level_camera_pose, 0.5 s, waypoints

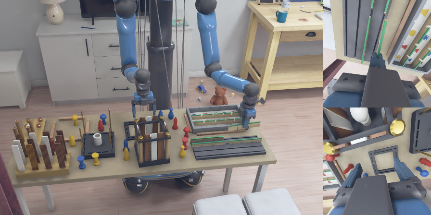R -75 1065 1389, 3 99 -10, -99 2 -14, 94. L 463 1126 1385, 1 100 -1, -23 1 97, 4. Base. Camera 1226, 1 59 81, 100 -1 0
R481766597503599490401502486094 L616781596501600499477501597004 B500500500

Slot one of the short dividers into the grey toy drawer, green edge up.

L613781612500600500429500571000
